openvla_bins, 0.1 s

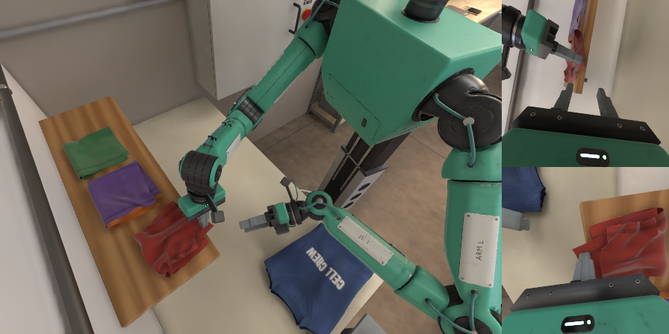R -133 154 661, -11 72 68, -75 39 -53, 0. L -13 167 663, -95 29 6, 18 40 90, 47. Base. Camera 1776, 5 -58 -81

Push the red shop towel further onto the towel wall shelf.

128 128 128 128 128 128 0 128 128 128 128 128 128 110 128 128 128
